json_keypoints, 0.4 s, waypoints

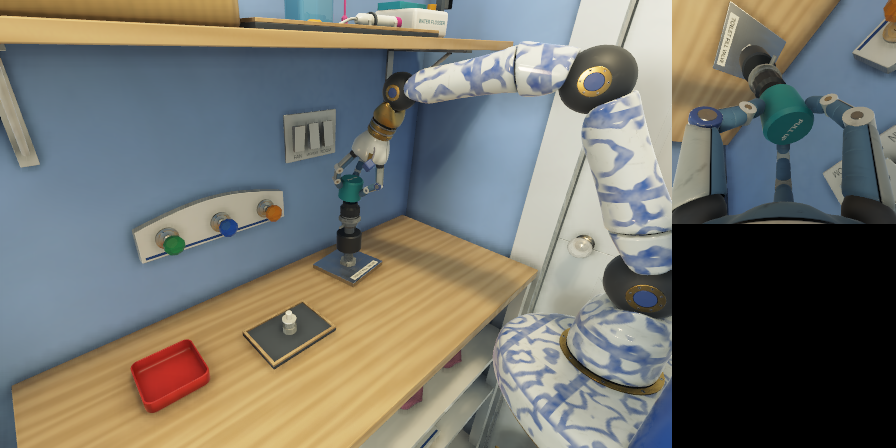R 607 214 246, 40 16 -90, 84 33 43, 52, tips 0 -31 144, 31 17 145, -31 17 146. Camera -77 687 552, 76 -47 -45, -52 -85 2
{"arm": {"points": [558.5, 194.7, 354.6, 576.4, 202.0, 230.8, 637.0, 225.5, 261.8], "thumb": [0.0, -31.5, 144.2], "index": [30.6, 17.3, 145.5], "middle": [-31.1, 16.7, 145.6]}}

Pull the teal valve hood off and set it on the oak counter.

{"arm": {"points": [538.1, 140.3, 356.2, 560.2, 148.1, 235.1, 610.0, 163.1, 258.6], "thumb": [0.0, 2.5, 126.1], "index": [-19.4, -8.7, 105.5], "middle": [20.9, -6.3, 105.5]}}
